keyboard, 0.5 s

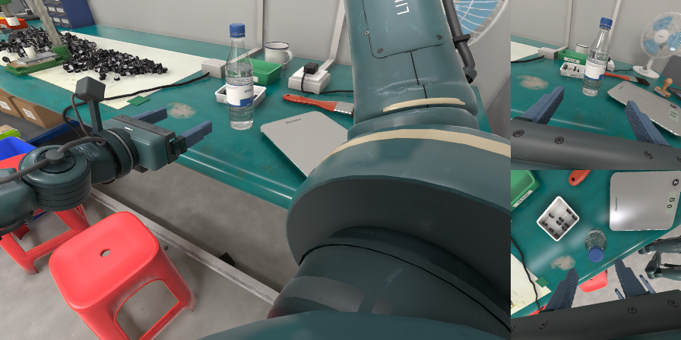R -38 36 573, 0 100 0, 63 0 -78, 57. L -132 223 388, 47 14 87, 88 0 -47, 95. Camera 341, 0 66 75, 100 0 0

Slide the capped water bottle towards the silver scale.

esc
